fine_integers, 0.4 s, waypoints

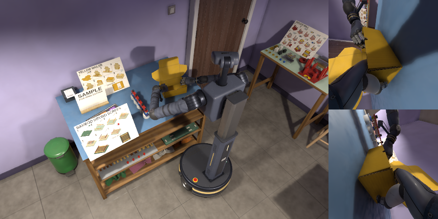R 571 -72 869, 68 17 -71, 17 91 38, 30, tips 15 24 124, 21 69 126, 4 69 125, -13 70 121, -27 72 109. L 617 140 847, 63 -8 -77, 12 99 -1, 4, tips 12 -38 124, 19 -56 124, 4 -58 124, -13 -58 122, -28 -58 110. Base. Camera -803 984 2397, 58 -35 -74, -52 -85 0
57141,-7164,86925,3991,23617,3926,3000,1512,2414,12398,2072,6900,12560,387,6929,12539,-1271,7004,12118,-2715,7196,10924,61709,14040,84728,1460,24472,-626,387,1157,-3780,12381,1907,-5562,12449,355,-5771,12433,-1280,-5822,12153,-2766,-5796,10957,0,0,0

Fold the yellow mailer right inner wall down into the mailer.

57822,-7244,86822,3724,23849,2779,2153,1512,2814,12498,2072,6300,12560,387,6429,12539,-1271,6604,12118,-2715,6696,10924,61622,14097,84316,1434,24351,-675,0,1817,-7183,10609,1950,-4054,11818,399,-5342,12235,-1219,-5433,11991,-2766,-5497,10858,2,0,2
